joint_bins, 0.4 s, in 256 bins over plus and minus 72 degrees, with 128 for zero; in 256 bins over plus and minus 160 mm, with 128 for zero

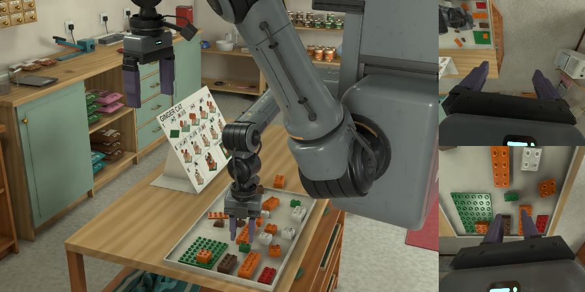R joints 87 17 -109 108 -72 -9 70, 376 -49 74, 0 0 -100, -94 -35 0, 38. L joints 161 23 -138 96 -81 60 139, 440 230 533, 0 0 -100, 0 100 0, 94. Torso joints 778. Base. Camera -202 997 831, 49 -78 -38, -85 -53 0

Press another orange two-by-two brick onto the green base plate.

128 143 120 153 131 115 121 104 128 128 128 128 128 128 128 255 128 128 128 128
